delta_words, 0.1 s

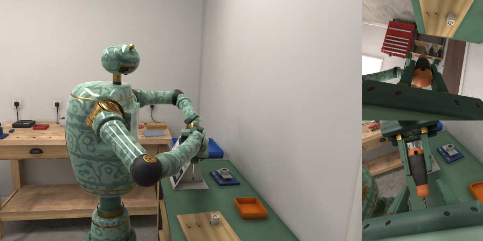R 68 431 1204, -1 58 82, 100 0 1, 62. L 68 412 1245, -2 49 -87, 100 1 -1, 33. Base. Camera 686, 1 21 98, 100 -4 0

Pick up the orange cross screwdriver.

R up 8 near 10 tipaway 0 L right 0 tipaway 0 close 33
